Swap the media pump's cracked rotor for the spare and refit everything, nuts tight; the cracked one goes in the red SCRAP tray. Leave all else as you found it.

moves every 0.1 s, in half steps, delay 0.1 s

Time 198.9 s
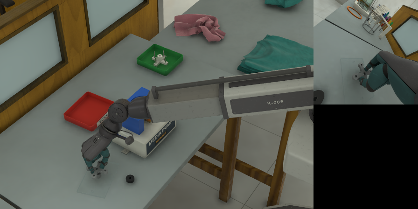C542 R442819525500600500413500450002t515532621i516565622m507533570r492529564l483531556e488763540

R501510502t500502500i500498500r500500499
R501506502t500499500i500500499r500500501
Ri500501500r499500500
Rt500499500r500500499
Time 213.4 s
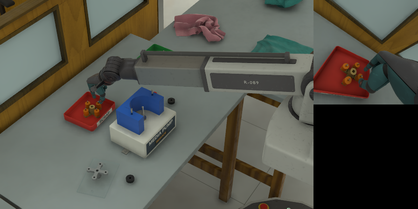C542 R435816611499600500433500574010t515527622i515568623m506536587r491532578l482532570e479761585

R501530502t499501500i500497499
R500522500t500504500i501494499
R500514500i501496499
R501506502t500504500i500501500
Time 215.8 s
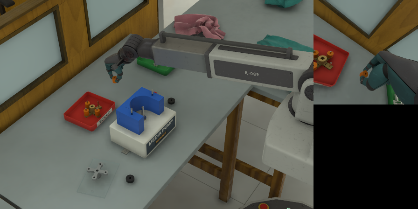C542 R453807634500600500429500570000t515535621i516565622m507532572r492528565l483531557e495754603

R570492589500494500500
R571492590502492499500
R571492590502492499500
R570492589500492500500
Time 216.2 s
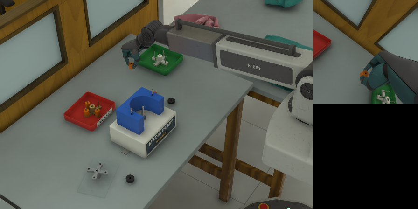C542 R469806654500600500425500566000t515536621i515566622m507533570r492529564l483531557e509752620

R568492590500494500500
R568492590500494500500
R570492589500492500500
R567494584502492499500
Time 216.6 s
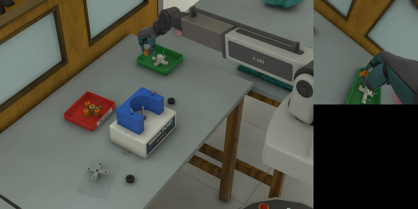C542 R484804674500600500421500562000t515536621i515566622m507533570r492529564l483531557e523751639

R560494576502494499500
R549496564500496500500
R538502550500496500500
R526514533
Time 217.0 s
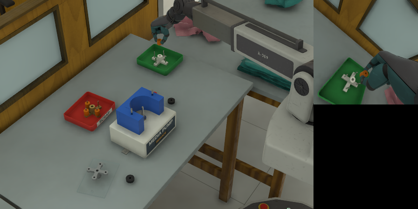C542 R497803690499600500419499558000t515536621i515566622m507533570r492529564l483531557e534750654

R514526520
R505526509
R501522502
R500514500
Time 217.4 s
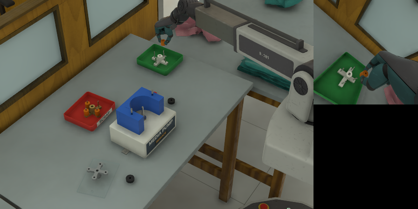C542 R500808693500600500418500557000t515536621i515566622m507533570r492529564l483531557e538754659

R497508499
hold
hold
R500500500
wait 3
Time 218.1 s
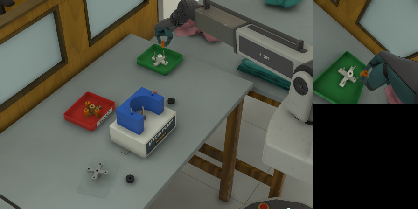C542 R500809693500600501418499557000t515536621i515566622m507533570r492529564l483531557e538755659

hold
R499500498
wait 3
R502512499
R502524496
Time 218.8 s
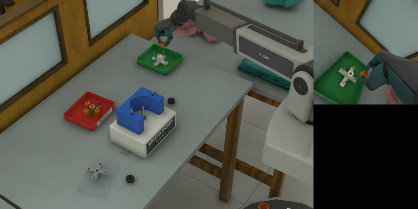C542 R500809693500600501418499557000t515536621i515566622m507533570r492529564l483531557e538755659

R502526496
R501522497500498500500
R500516500
R500510500
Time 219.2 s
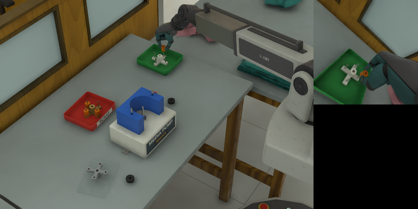C542 R500814692500600501418500557000t515536621i515566622m507533570r492529564l483531557e538760658

hold
hold
hold
R500512500t502511496
